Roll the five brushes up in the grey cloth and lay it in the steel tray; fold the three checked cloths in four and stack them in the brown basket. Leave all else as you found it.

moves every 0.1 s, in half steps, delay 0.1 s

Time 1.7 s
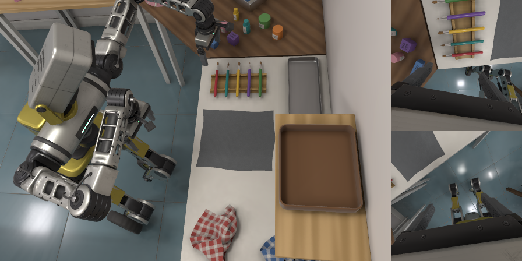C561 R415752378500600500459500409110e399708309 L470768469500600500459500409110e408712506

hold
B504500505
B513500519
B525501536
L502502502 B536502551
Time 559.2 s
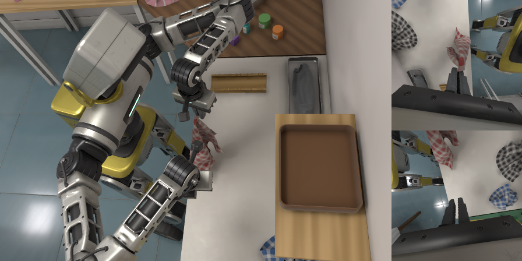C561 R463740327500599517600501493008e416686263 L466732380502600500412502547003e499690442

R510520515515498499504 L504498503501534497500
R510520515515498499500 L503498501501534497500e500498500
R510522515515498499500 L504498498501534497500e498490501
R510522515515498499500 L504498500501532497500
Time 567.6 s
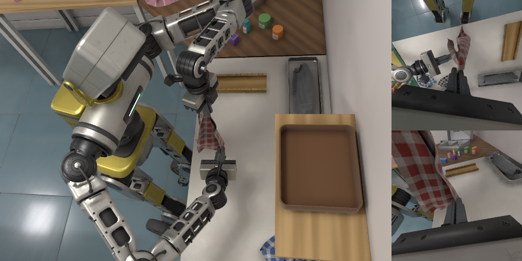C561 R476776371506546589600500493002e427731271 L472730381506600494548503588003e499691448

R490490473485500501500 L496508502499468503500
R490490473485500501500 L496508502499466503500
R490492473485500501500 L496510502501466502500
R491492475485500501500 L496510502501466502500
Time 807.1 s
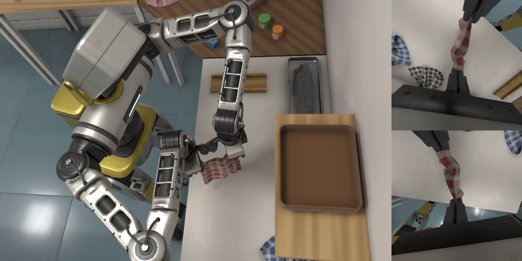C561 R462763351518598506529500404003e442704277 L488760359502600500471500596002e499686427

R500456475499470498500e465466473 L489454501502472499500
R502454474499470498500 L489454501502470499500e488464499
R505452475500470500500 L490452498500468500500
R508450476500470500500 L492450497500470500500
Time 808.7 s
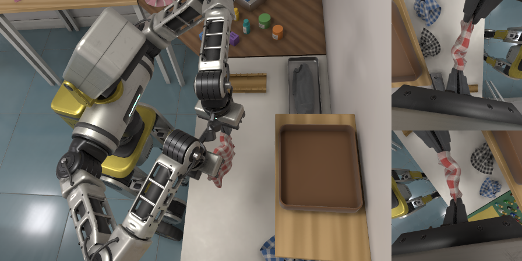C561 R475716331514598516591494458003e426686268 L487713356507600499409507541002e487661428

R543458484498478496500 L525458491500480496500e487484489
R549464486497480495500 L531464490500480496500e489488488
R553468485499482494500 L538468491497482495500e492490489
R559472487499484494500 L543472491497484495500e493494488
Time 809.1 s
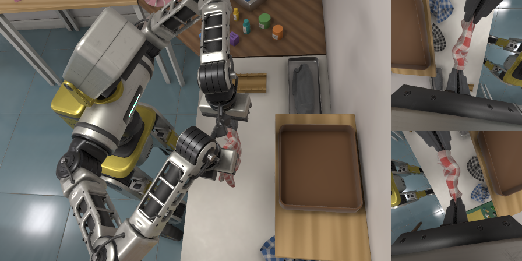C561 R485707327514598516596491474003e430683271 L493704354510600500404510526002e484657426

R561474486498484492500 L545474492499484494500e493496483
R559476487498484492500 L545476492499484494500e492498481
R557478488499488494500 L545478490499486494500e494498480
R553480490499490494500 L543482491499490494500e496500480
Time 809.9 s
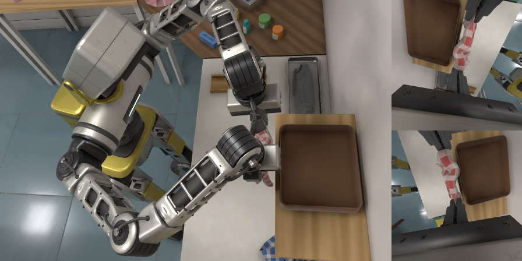C561 R509699323519597518598483491003e441679283 L511696351518598500402518509002e482657419

R529502496 L530500498500500496500
R522500500498500496500 L524500499500500496500
R516500501 L515500499
R511500499 L508500498499500498500
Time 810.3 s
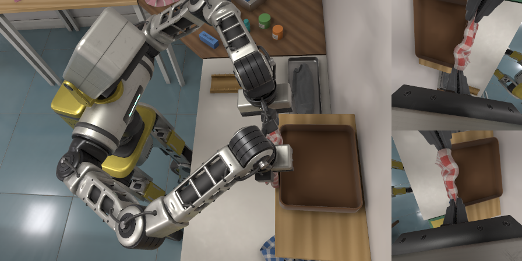C561 R515699322522596517597480491003e444679287 L518696350521598500403521509002e483659416

R504500500501500497500 L504500500
hold
L500500500
R500500500
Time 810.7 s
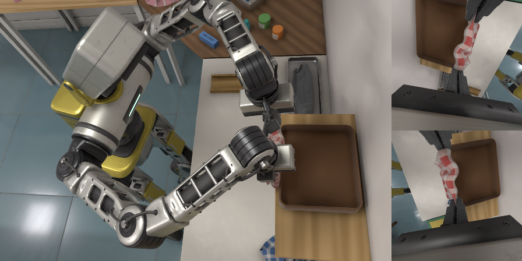C561 R516699322523596517597478491003e444679286 L518696350521598500403521509002e483659416

hold
hold
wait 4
R502500499 L504500498
R506502499 L508502498499500498500
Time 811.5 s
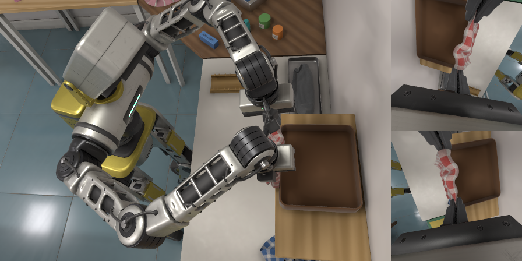C561 R516699322523596518597479491003e445679287 L518696350521598500403521509002e483659416

R512506498499500498500 L513506500500500496500
R519508497498500496500 L518508500500500496500
R523508497497500495500 L523510497500502496500
R528510497498502492500 L529512496499502494500
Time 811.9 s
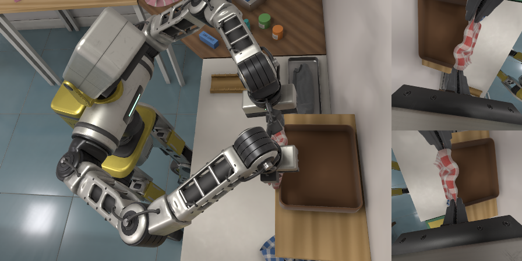C561 R518700322524596517597478491003e446680288 L521697350523597500403523509002e484660416

R530512498498502492500 L532512497498500492500e504504498
R532512497499502494500 L532514497498500492500e503504496
R532512497499502494500 L532514497498502492500e504508498
R530514498496502493500 L532516497496502493500e506508499
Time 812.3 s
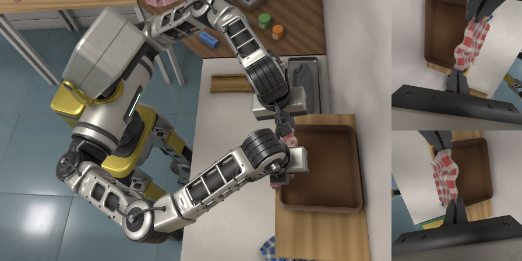C561 R524702321529595515596473490003e448681290 L527699349528596499404528510002e485661415

R528516497496502493500 L532516497496502493500
R526516498498502492500 L530518498498502492500
R526518498498502492500 L528520497498502492500
R526520498498502492500 L528522497498504492500
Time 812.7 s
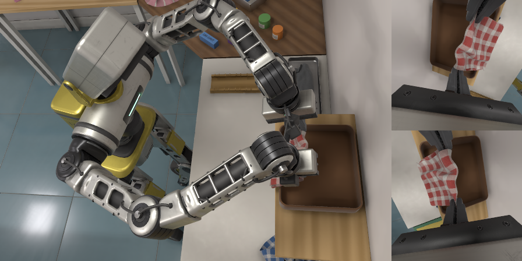C561 R531705320534593513594468489003e449682292 L534703348533594496406533511002e486664415

R526520498496502493500 L526522498498504492500
R523520497496504493500e504502503 L526522498498504492500
R523520497498504492500 L526522498497502495500
R523518497498504492500 L526522498497502495500
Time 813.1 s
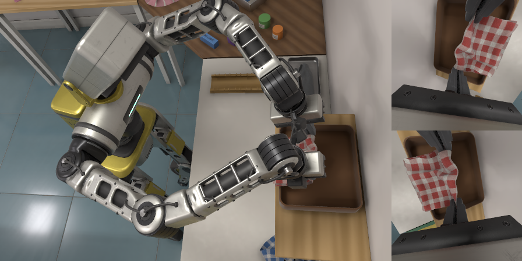C561 R536710320538592510592463488003e451684293 L540708348538592494409538513002e488666415

R524520499496502493500 L528522497497504495500
R524522499497502495500 L528522497496504493500
R524520499497504495500 L526522498496502493500
R523520497497504495500 L524524499497502495500
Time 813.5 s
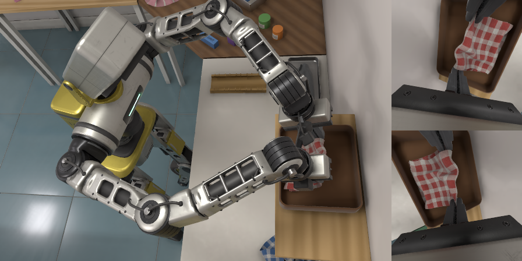C561 R541714319543590508590458486003e452686294 L546713347541591491411542514002e490670416

R523520497497504495500 L526524498498504496500
R521520498495502496500 L525524496498504496500
R520522499495502496500 L523524497497504495500
R520524499498504496500 L520524499
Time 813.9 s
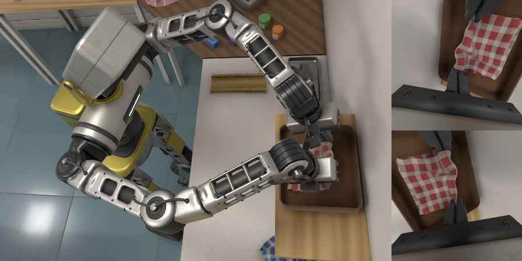C561 R546719319546589504588455485003e454689297 L552718346544589489412545516002e492673416

R517524498498504496500 L517528498498502496500
R512524498498502496500 L516526496498502496500
R511522499498502496500 L512524498499502498500e502508499
R509518500499502498500 L509518500499502498500
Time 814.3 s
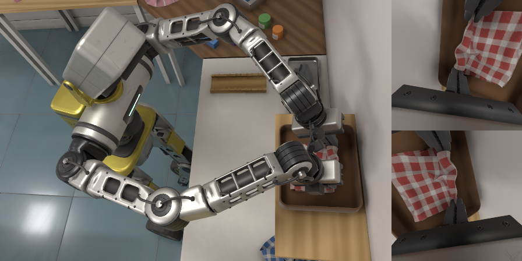C561 R550724319548588502586453484003e456691298 L556724346546588486414548517002e494677416

R504512500 L504512500499502498500
R502508499 L503508501
L502504499
L502502499
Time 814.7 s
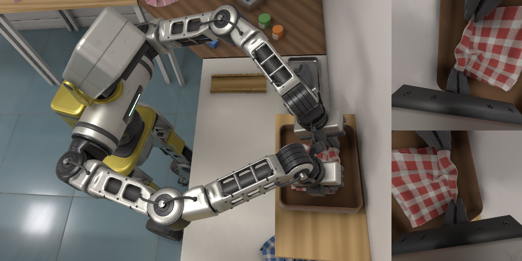C561 R551727318549587501586452483003e456693299 L557727346547587485414549517002e494678416

hold
hold
R500502500 L500502500
R502504499500502500510 L500506500500500500510
R504506500500502500505 L502506499500500500505
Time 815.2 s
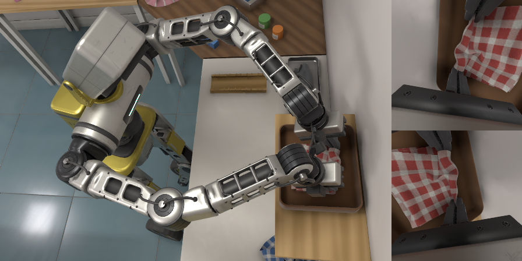C561 R551728318549587501586452483003e456693299 L557728346547587485414549517002e494678416

R504504500500500500503 L504504500500500500512
R506500499 L506498499
R508496498500500500511 L506496499500500500518
R509494500 L506496499
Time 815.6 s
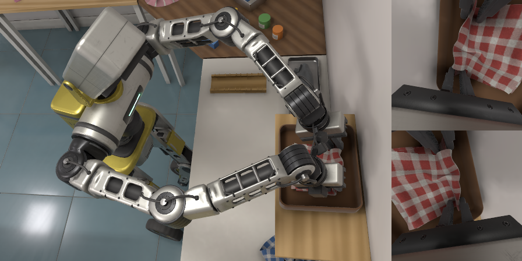C561 R552728318549587501586452483027e457693300 L558728346546587485414548517023e494679415

R509494500500500500510 L508496498500500500508
R508492498 L508494498
R507492496 L506492499
R504488498 L500488500
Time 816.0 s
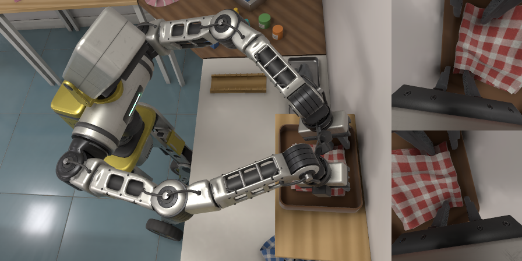C561 R554727318549587501586452482037e458693303 L560727345546587485414548517031e494680413

R500482500 L496484502
R496480500 L496480502
R494480501500500500503 L496480500500500500503
R495480498 L494480501
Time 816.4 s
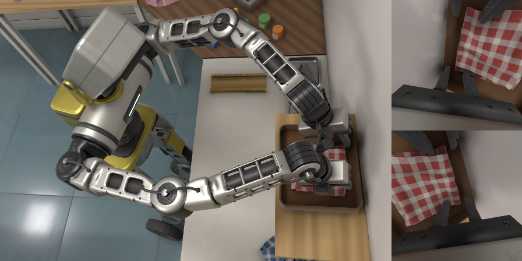C561 R554723318549587501586452483037e458691305 L559723346546587485414548517031e493678413

R495478498 L494480501
R496478500 L495480503
R496480500 L495478503
R496480500 L495478503
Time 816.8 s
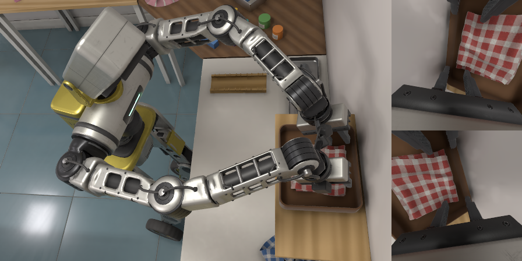C561 R553718318549587501586452483040e458689304 L558719346546587485414548517034e493676414

R493476499 L492476502
R487470500 L488472504
R484466499 L485466506e490476507
R481462499e487476489 L483462507e489472508
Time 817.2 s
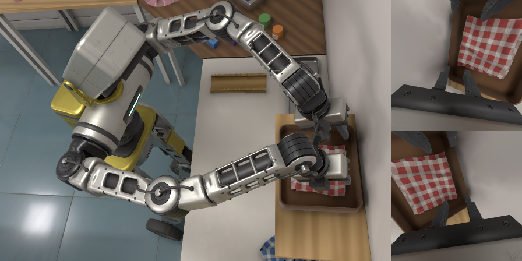C561 R551712318549587501586452482040e457686303 L556713347546587485414548517034e492674415

R481462499e487474489 L482462505500500500503
R479462500 L482462505
R480464501 L483462507
R485470501 L487470505
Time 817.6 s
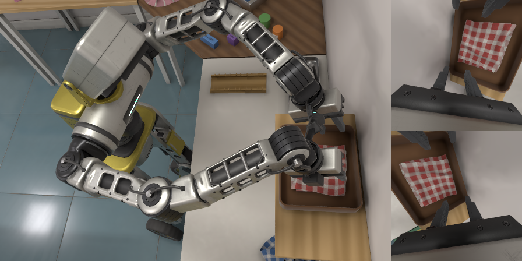C561 R546704317549587501586452483040e454681301 L552705348546587485414548517037e490668417

R491478500 L490478503
R496490500 L494490501
hold
hold
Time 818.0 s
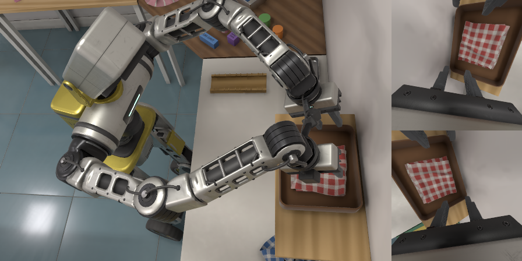C561 R545700318549587501586452483040e453679300 L550701349546587485414548517037e489666418

hold
R492500497498498501500 L492500502501502502500
R481500499497496504500 L481500508
R467498497498492505500 L466498513503502505500
R452498496497488508500 L451496519505504509500
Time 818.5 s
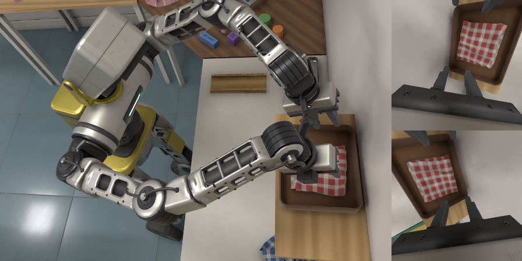C561 R543700317548588501587453484040e452679299 L548701349546588485414548518037e489665420

R435498493495484512500 L435496523506508511500e491478539
R424496493496482514500 L424496527507508512503e488476545
R415496493494480514500 L415496531507508514500e489478544
R413498489495480516500 L413496532507508514500e491482543
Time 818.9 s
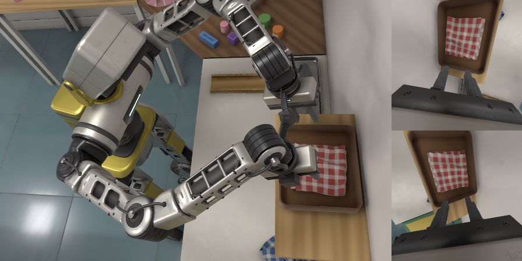C561 R530700316541591503591459495040e446679289 L535700354538591487412541524040e487661428

R416502490495480516500 L415502531507510514500e492486540
R419508493492478515500 L418508532509514513500e492492536
R425520494492474515500e467504468 L424518531511518512500e496498531
R432532495491472514500 L432530529511520512500e501502527
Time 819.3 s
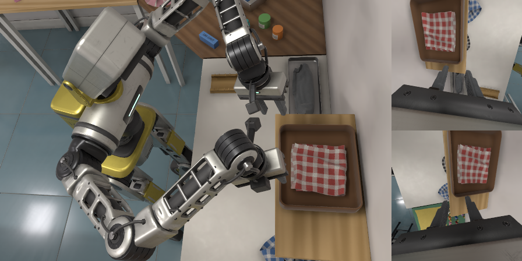C561 R511700314531595503594469512040e438679280 L516700361529595490411531533040e485658437

R442544497489470513500 L442544526513524511500
R447554498488468511500 L449554527514530509500
R453560500488468511500 L453560527514532506500
R455564501489468510500 L455562526514532506500
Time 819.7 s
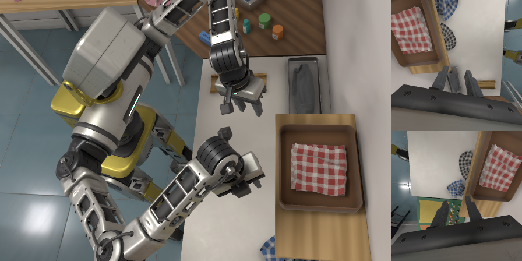C561 R498709313522598501591479535040e432683273 L503709367520598494417520552040e486660442

R455566501489468508500 L455564526514532506500e509516509
R454564499487466509500 L457564525514534506500e510516506
R456564498487466509500 L457564525514534506500e512518501
R462566500488468507500 L460566523514532504500e512520498
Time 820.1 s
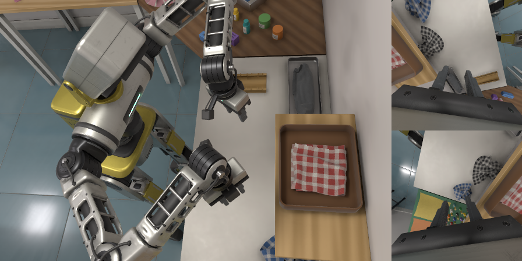C561 R487725313515599495579491561040e427690267 L492725374515599501435509575040e489665445

R470568502488468502500 L469570519512532501500e513520491
R480570504489470497500 L478572514512532496500
R493576504490470494500 L490574507509532491500
R502580504490470489500 L501578502507530487500
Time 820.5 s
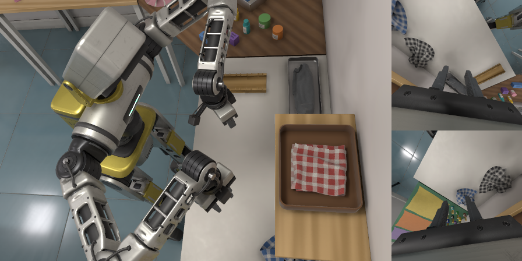C561 R481738314516598491564497577040e425695265 L486738377516598506452503588040e491668443

R510582506492470484500e489532492 L509582500505530484500
R515582508491472480500 L513582495504530482500e513526464
R518582509492472480500 L515582494503530480500e512526458
R521582509491472480500 L515582494503530480500
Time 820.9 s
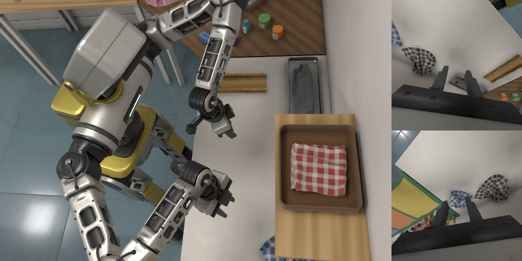C561 R483756315529595488545497589040e424703264 L487756377529596505474503597040e495674436

R521582509492472480500 L515582494504530482500
R522580511492472481500 L517578493504530482500
R530574509492476481500 L522574491503526480500
R540568506493482483500 L528566490502520483500
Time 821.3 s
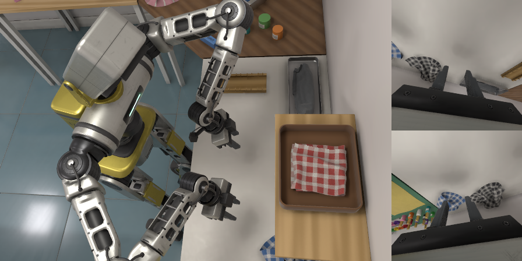C561 R487774317544589490525498597040e423712264 L491774376543590500497502600040e498683427

R552560504494486485500 L537558489501514486500e511558492
R564552505497490486500 L545550490500510487500e514570513
R572544503498496488500 L551542489499506489500e511572526
R575536501499500489500 L553534488499502489500e509564525
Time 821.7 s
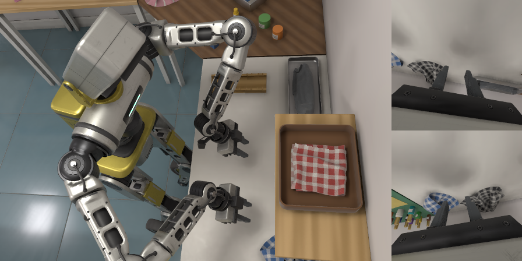C561 R500789319556582492513500599040e429722269 L500789373553584495510500600040e501700425

R568528500e523512517 L545528490498500492500e503542514
R555520501499500494500e516510514 L536520490499500494500e499522503
R538514500 L526514493e500518504
R525510500500502496500 L516508496499500498500e500516509
